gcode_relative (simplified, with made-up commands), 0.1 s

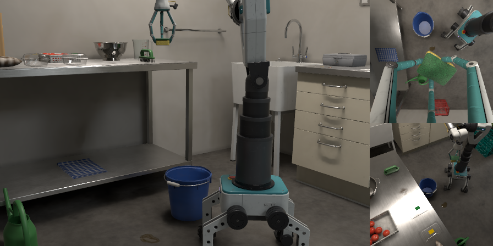R 443 -258 1042, 0 0 -100, -13 99 0, 56, tips 0 -29 200, 32 19 200, -32 19 200. Base. Camera 260 1715 1050, 3 -98 -21, -100 -4 1

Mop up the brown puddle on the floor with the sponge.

G91 G1 X0.0 Y-2.0 Z-0.5 A0.0 B0.0 C0.0 S41.2
M100 (base) -0.2 -0.5 0.0
